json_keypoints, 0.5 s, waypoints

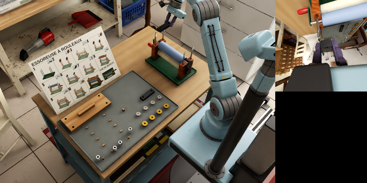R 602 -212 246, 1 50 -87, -100 2 0, 25. Base. Camera -168 756 1168, 45 -43 -78, -69 -72 0
{"arm": {"points": [600.4, -272.1, 349.6, 624.6, -212.7, 245.7, 579.2, -211.7, 245.6]}, "base": [0.0, 0.0, 0.000]}

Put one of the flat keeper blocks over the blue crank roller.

{"arm": {"points": [618.5, -257.7, 334.0, 630.2, -199.2, 229.4, 610.1, -198.8, 229.3]}}
